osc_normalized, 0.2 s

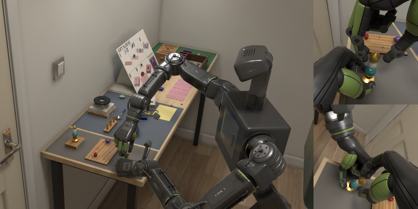R 467 -172 85, -2 1 -100, 63 78 0, 24, tips 15 27 124, 24 67 126, 6 67 125, -10 40 66, -22 39 60. L 467 -166 13, -16 -69 -70, -97 25 -3, 13, tips 17 -28 124, 15 -67 125, 6 -45 63, -10 -42 56, -22 -42 51. Base. Camera 622 1174 1094, -17 -85 -49, -99 15 8

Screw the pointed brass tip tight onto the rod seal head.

[0.008, -0.007, 0.000, 0.000, -0.020, 0.382, 0.49, 0.000, 0.000, 0.000, 0.000, 0.000, 0.000, 0.000, 0.000, 0.000, 0.000, 0.000, 0.000, 0.000, 0.000, 0.000, 0.000, 0.000, 0.000, 0.000, 0.000, 0.000, 1.00, 0.000, 0.000, 0.000, 0.000, 0.000, 0.000, 0.000, 0.000, 0.000, 0.000, 0.000, 0.000, 0.000, 0.000, 0.000, 0.000, 0.000, 0.000]
